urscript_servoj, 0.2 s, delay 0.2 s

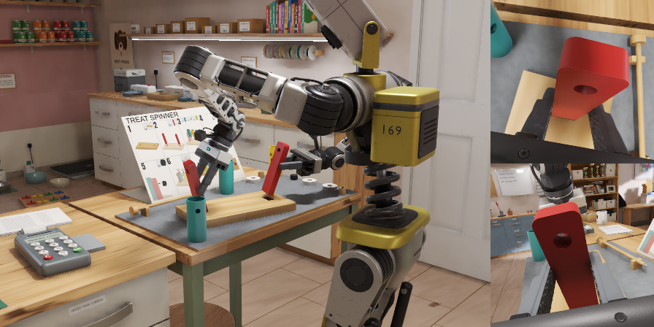R joints 25 73 -70 121 32 29 -171, 351 -115 1002, 45 89 3, 89 -45 12, 39. L joints 109 15 -127 103 -98 77 -25, 463 134 973, 29 39 -88, 92 -38 13, 39. Torso joints 473. Base. Camera -492 1272 1390, 56 -80 -23, -82 -57 -1
servoj([0.4320, 1.2678, -1.2298, 2.1201, 0.5556, 0.5059, -2.9888]) # right
rq_move(164) # right
servoj([1.9037, 0.2688, -2.2093, 1.7891, -1.7133, 1.3464, -0.4311]) # left
rq_move(164) # left
set_torso([0.473])
set_base([0.000, 0.000, 0.0000])

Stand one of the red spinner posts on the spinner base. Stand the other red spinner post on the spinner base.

servoj([0.4316, 1.2677, -1.2290, 2.1216, 0.5563, 0.5039, -2.9903]) # right
rq_move(187) # right
servoj([1.8653, 0.0688, -2.2454, 1.6648, -1.6778, 1.5072, -0.4410]) # left
rq_move(187) # left
set_base([0.000, 0.000, 0.0005])
